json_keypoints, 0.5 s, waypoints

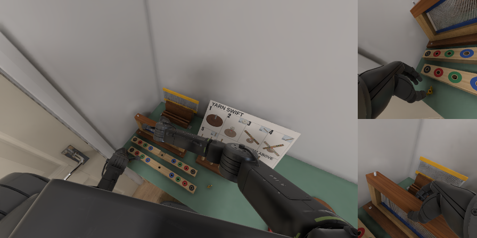R 499 209 151, 9 39 -92, 99 -12 5, 29, tips 13 18 105, 17 61 105, 4 59 105, -10 56 102, -23 57 92. L 325 351 52, 0 0 -100, -76 -65 0, 22, tips 12 -22 105, 20 -56 106, 6 -57 105, -8 -34 55, -18 -33 50. Base. Head 12 54. Camera 124 17 784, 57 12 -81, 21 -98 0
{"right": {"points": [488.6, 161.7, 261.3, 475.1, 211.5, 150.2, 523.8, 205.9, 152.6], "thumb": [13.0, 17.9, 104.8], "index": [17.4, 60.8, 105.1], "middle": [4.2, 58.5, 105.4], "ring": [-10.2, 55.9, 102.1], "little": [-23.1, 56.6, 91.7]}, "left": {"points": [325.1, 350.3, 171.9, 309.1, 337.0, 51.9, 340.9, 364.2, 51.9], "thumb": [12.5, -22.1, 104.7], "index": [20.3, -56.4, 105.8], "middle": [5.6, -56.8, 105.4], "ring": [-8.5, -33.6, 55.2], "little": [-17.9, -32.7, 50.1]}, "base": [0.0, 0.0, 0.000], "head": [0.209, 0.942]}

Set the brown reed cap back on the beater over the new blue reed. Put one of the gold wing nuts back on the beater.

{"right": {"points": [488.8, 161.5, 261.0, 465.4, 212.4, 149.5, 533.7, 204.4, 152.7], "thumb": [13.0, 7.9, 104.5], "index": [17.5, 70.4, 105.2], "middle": [4.2, 68.9, 105.6], "ring": [-10.3, 69.2, 102.3], "little": [-22.2, 68.4, 91.7]}, "left": {"points": [325.0, 350.3, 172.0, 309.0, 336.9, 52.0, 340.8, 364.2, 52.1], "thumb": [12.6, -22.0, 104.7], "index": [20.2, -56.5, 105.8], "ring": [-8.3, -34.3, 54.8], "little": [-17.4, -32.7, 49.5]}, "base": [0.1, 0.2, 0.000]}
